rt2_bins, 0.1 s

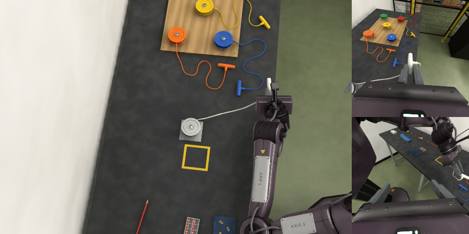R 321 -57 317, -12 77 -63, 99 17 2, 110. L 556 94 199, 60 -49 -63, -63 -78 0, 12. Camera 53 776 1854, 35 -21 -91, -61 -79 -5

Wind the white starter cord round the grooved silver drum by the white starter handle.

0 128 128 128 128 128 128 0 116 142 134 128 128 128 255
